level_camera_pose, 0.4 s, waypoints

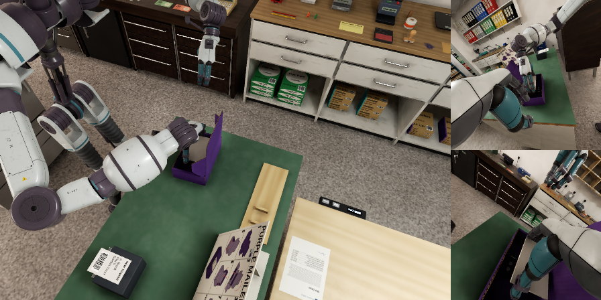R -110 942 708, -1 100 0, 31 0 95, 119, tips 21 -14 152, 30 129 154, 5 128 154. L -78 800 963, -15 98 -14, -8 13 99, 37, tips 19 -26 153, 30 -84 155, 6 -84 155. Base. Camera 1879, 2 81 59, 100 -3 0
R472735427499600500531500595119t500500500i500500500m500500500 L480700491485598486492513599037t500500500i500500500m500500500 B500500500

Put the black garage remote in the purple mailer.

R473751427499600500531500595107t500521505i499485504m500491501 L481700491485598486492513599036t500499499i500501500
